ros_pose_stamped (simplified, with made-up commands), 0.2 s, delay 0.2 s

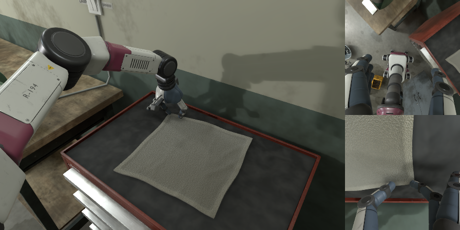R 629 -559 20, 20 -15 -97, 61 80 0, 31, tips 0 -25 145, 23 101 130, 0 24 147, -23 101 130. L 458 -47 257, 0 0 -100, 0 -100 0, 126, tips 0 76 145, 23 -74 147, 0 -74 147, -23 -74 147. Camera -103 -486 575, 79 -7 -61, -12 -99 -5
right_pose: {position: {x: 0.6286, y: -0.5586, z: 0.0202}, orientation: {x: 0.318, y: 0.940, z: -0.038, w: 0.118}}
right_gripper: {position: 0.0313}
right_thumb: {thumb_x: 0.0000, thumb_y: -0.0254, thumb_z: 0.1449}
right_index: {index_x: 0.0230, index_y: 0.1014, index_z: 0.1303}
right_middle: {middle_x: 0.0000, middle_y: 0.0236, middle_z: 0.1467}
right_ring: {ring_x: -0.0230, ring_y: 0.1014, ring_z: 0.1303}
left_pose: {position: {x: 0.4578, y: -0.0474, z: 0.2566}, orientation: {x: 1.000, y: 0.001, z: 0.000, w: 0.000}}
left_gripper: {position: 0.1261}
left_thumb: {thumb_x: 0.0000, thumb_y: 0.0758, thumb_z: 0.1449}
left_index: {index_x: 0.0230, index_y: -0.0741, index_z: 0.1465}
left_middle: {middle_x: 0.0000, middle_y: -0.0741, middle_z: 0.1465}
left_ring: {ring_x: -0.0230, ring_y: -0.0741, ring_z: 0.1465}

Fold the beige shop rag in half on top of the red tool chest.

right_pose: {position: {x: 0.6259, y: -0.5626, z: 0.0170}, orientation: {x: 0.318, y: 0.940, z: -0.037, w: 0.118}}
right_gripper: {position: 0.0211}
right_thumb: {thumb_x: 0.0000, thumb_y: -0.0204, thumb_z: 0.1450}
right_index: {index_x: 0.0230, index_y: 0.1028, index_z: 0.1294}
right_middle: {middle_x: 0.0000, middle_y: 0.0186, middle_z: 0.1467}
right_ring: {ring_x: -0.0230, ring_y: 0.1028, ring_z: 0.1294}
left_pose: {position: {x: 0.4579, y: -0.0476, z: 0.2564}, orientation: {x: 1.000, y: 0.000, z: 0.000, w: 0.000}}
